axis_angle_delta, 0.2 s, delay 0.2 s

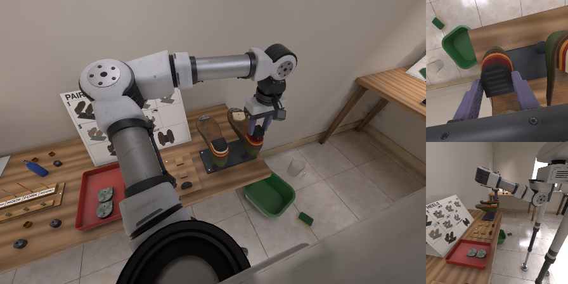R 561 -309 205, 0 1 -100, 0 100 1, 44. Base. Camera 242 -27 608, 60 -23 -76, -35 -94 0

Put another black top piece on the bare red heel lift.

position: -0.1 0.2 -0.5; rotation: -0.96 -0.02 -0.26 0.1; gripper: 3.4
base: 0.0 0.0 0.0
